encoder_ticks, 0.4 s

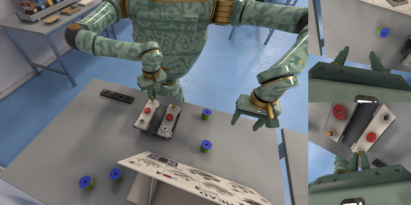R joints 94 15 -95 106 118 -103 83, 393 -5 143, 1 0 -100, 65 -76 0, 11. L joints 113 61 -115 99 124 -94 56, 479 360 167, 1 1 -100, -13 -99 -1, 62. Torso joints 352. Base. Camera 855 129 655, -63 -17 -76, -24 97 -3
3112,2217,971,3252,3387,874,2993,11,3331,2737,739,3172,3460,981,2690,62,352,0,0,2048

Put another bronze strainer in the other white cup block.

3108,2222,967,3265,3379,878,3000,0,3331,2737,740,3172,3460,981,2690,62,352,0,0,2048
